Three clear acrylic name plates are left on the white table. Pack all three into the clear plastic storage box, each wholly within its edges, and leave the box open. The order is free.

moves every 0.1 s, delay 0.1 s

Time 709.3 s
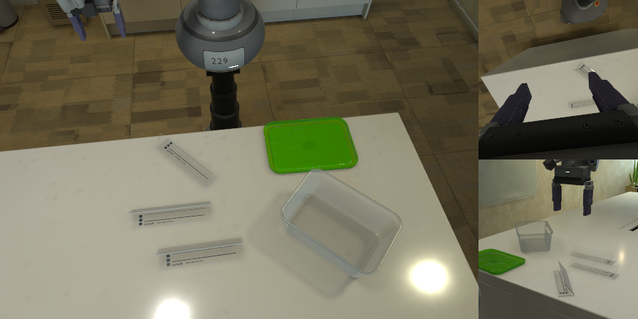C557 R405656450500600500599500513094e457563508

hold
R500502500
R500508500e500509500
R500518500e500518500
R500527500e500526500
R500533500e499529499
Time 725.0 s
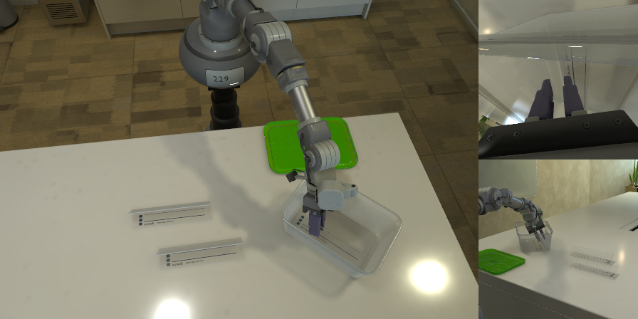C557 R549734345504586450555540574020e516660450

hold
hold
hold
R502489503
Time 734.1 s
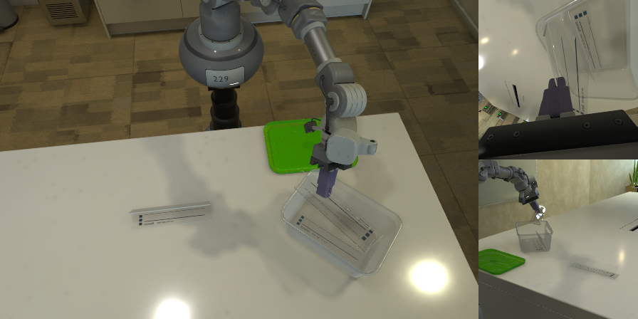C557 R548693352491585447571543556001e523634461

R517528505500487507500
R507522502
R501513501
hold
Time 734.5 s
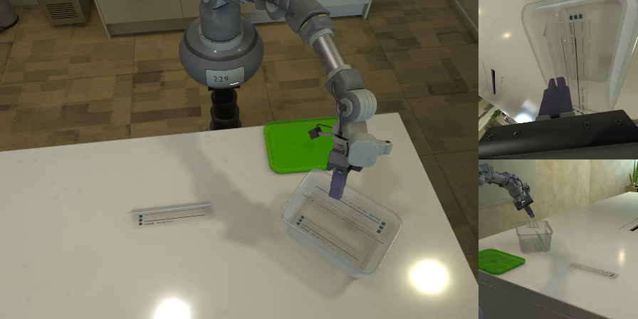C557 R556702354492584446552549570001e526638462

hold
hold
hold
R500509500500500500500
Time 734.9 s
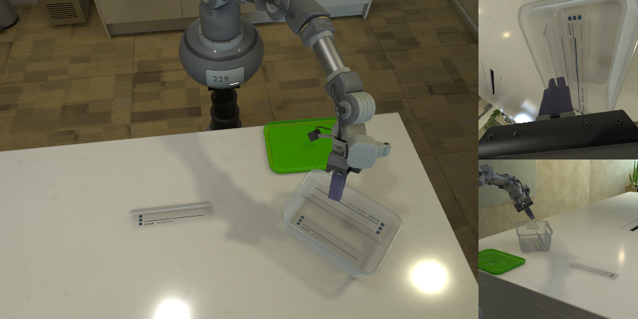C557 R556703354492584446552549570001e526638462

R499521500
R499534500
R500542499501500501500
R500546500
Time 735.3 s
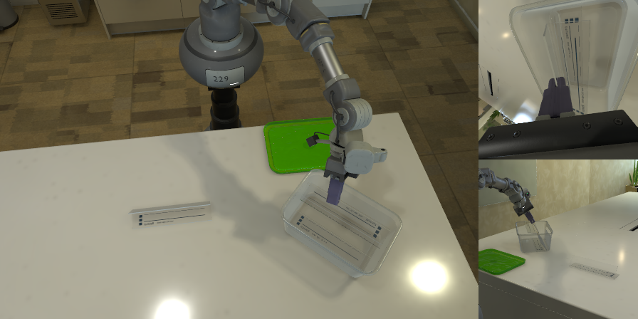C557 R556710354492584446552549570001e527640461

R500547500
R498544498
R496539496500501500500
R494531494
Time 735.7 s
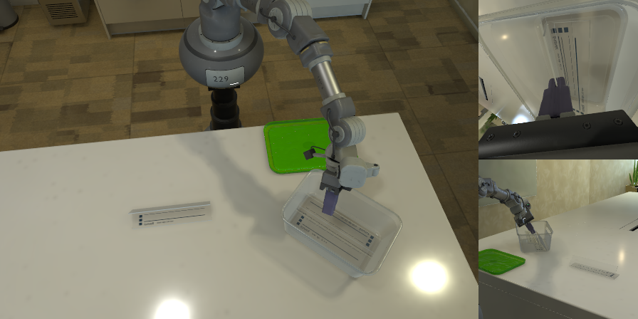C557 R556725354491584447552549570001e528649459

R493523492
R495514494
R497508496500499500512
hold
